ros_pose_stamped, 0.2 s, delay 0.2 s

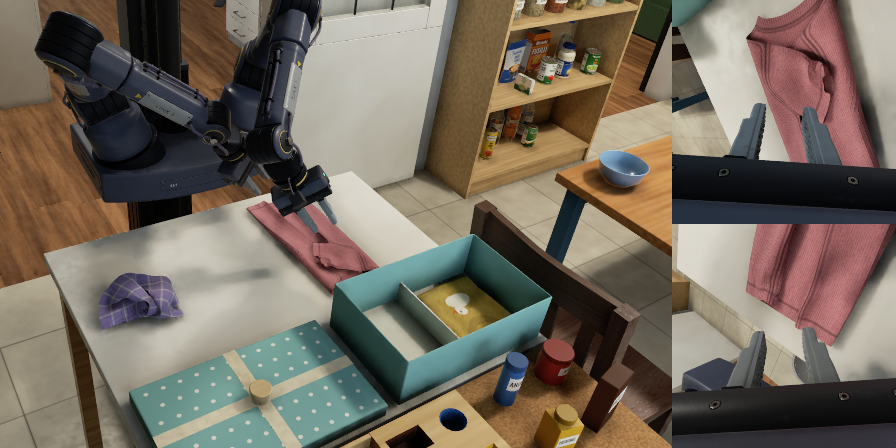R 321 73 82, -9 55 -83, 44 -73 -53, 33. L 546 101 111, 16 51 -84, -37 -76 -53, 33. Base. Camera 1499 -562 945, -66 48 -58, 53 84 10
right_pose: {position: {x: 0.3206, y: 0.0731, z: 0.0816}, orientation: {x: -0.929, y: -0.230, z: -0.022, w: 0.289}}
right_gripper: {position: 0.0326}
left_pose: {position: {x: 0.5459, y: 0.1014, z: 0.1115}, orientation: {x: -0.939, y: 0.202, z: -0.024, w: 0.279}}
left_gripper: {position: 0.0328}
base: {forward: 0.0000, left: 0.0000, turn_left: 0.000}

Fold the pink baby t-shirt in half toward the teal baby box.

right_pose: {position: {x: 0.3175, y: 0.0616, z: 0.0850}, orientation: {x: -0.911, y: -0.333, z: -0.036, w: 0.242}}
right_gripper: {position: 0.0356}
left_pose: {position: {x: 0.5174, y: 0.1472, z: 0.1182}, orientation: {x: -0.924, y: 0.302, z: -0.040, w: 0.232}}
left_gripper: {position: 0.0358}
base: {forward: -0.0001, left: 0.0000, turn_left: 0.000}
